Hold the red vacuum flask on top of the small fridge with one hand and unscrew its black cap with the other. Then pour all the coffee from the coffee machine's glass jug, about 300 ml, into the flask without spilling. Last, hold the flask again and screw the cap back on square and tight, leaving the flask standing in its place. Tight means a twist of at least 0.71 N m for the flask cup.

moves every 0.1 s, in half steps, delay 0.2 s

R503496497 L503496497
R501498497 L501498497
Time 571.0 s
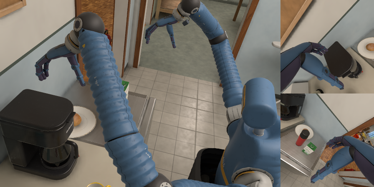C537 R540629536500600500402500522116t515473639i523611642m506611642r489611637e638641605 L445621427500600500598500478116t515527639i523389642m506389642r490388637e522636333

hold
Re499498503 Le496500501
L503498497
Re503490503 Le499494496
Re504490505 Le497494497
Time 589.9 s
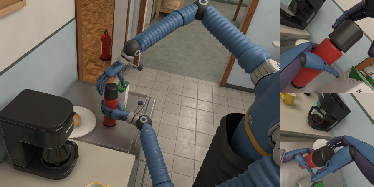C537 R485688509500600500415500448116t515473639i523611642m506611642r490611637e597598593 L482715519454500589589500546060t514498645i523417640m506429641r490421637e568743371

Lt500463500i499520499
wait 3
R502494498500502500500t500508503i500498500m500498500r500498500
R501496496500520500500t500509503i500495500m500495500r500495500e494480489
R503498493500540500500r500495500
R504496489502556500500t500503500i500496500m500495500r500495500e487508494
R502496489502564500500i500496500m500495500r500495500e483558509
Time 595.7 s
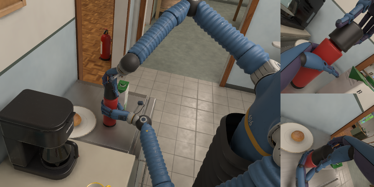C537 R484688507500600501416500554078t514498644i524591642m506591643r490585638e582588578 L482715518453500589589500547060t514498646i522417641m505429641r489421637e568742371

R505498503498408498500t502537503i497469495
R503498504498418498500e537510534
R503498504496428499500e523498516
R500498502498436498500
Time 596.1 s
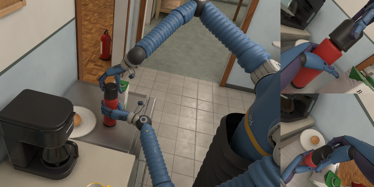C537 R485688508500600502400500497077t514499644i523591642m506591643r490585638e593591588 L482715518453500588588500547062t514499645i522416641m505429641r490421637e568743371

R500498502498444498500e508536519
R500496502498456498500
R500492502498474498500
R502488498
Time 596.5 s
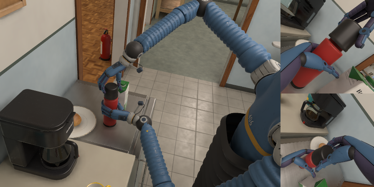C537 R485688509500600500411500454076t515499645i523590642m506591643r490585638e597595592 L482715518453499589589500547062t514500645i522416641m505429641r490421637e568743371

R503488495
hold
hold
hold
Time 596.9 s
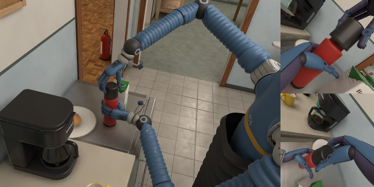C537 R485687510500600500415500447076t515500645i523590642m506591643r490585638e597596593 L482715519454500589589500546062t514500645i523416641m505429641r490421637e568743371

R502474498
R502450498
R502428498
R504420499
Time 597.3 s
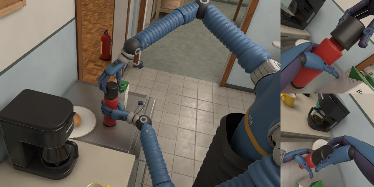C537 R484682509500600499415500448076t515500645i523590642m506591643r490585638e598595593 L482715519454500589589500546062t514500645i523416641m505429641r490421637e568743371

R508418509e521478504
R517428523 Lt500473502i499516500m500512497r500505499
R528446541502502500500 Lt500491501i500505500m500504499r500502500
R538466560502506500500 Lt500500501i500501500m500501500r500499500
